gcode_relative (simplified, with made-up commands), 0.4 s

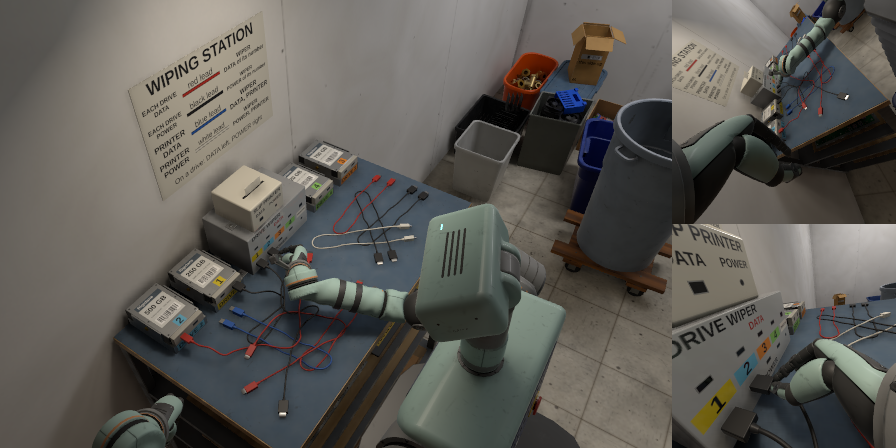R 615 -234 39, 84 -3 -55, -4 -100 0, 0, tips 13 34 103, 15 48 106, 6 38 53. L 417 309 232, 15 8 -99, -42 91 0, 7, tips 13 -25 105, 13 -54 105, 5 -37 62. Base. Camera -32 483 1132, 38 -58 -71, -84 -55 0

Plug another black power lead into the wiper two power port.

T1 G91 G1 X0.0 Y0.0 Z0.0 A0.0 B0.0 C0.0 S12.0
T1 M100 (thumb) -0.9 -18.3 3.6
T1 M100 (index) -2.9 19.0 3.6
T1 M100 (middle) -1.0 -0.6 6.6
T2 G91 G1 X0.0 Y0.0 Z0.0 A0.0 B0.0 C0.0 S7.4
